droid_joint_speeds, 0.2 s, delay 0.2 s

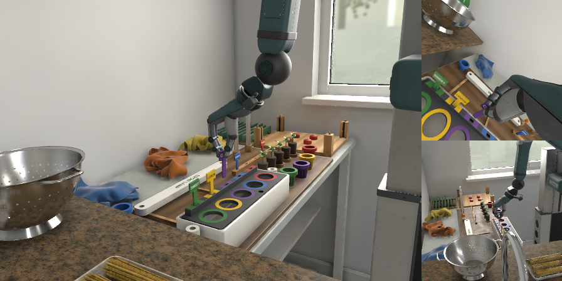R joints 91 42 130 -33 -2, 66 -464 184, -3 -6 -100, 2 -100 6, 0, tips 16 39 124, 21 55 125, 4 52 126. Torso joints 824. Base. Camera 737 -31 427, -79 -55 -26, -56 83 -4

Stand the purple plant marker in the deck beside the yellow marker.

[-0.02, 0.06, -0.03, 0.01, -0.34, 1.00, 0.000, 0.000, 0.000, 0.000, 0.000, 0.000, 0.000, 0.000, 0.000, 0.000, 0.000, 0.000, 0.00]
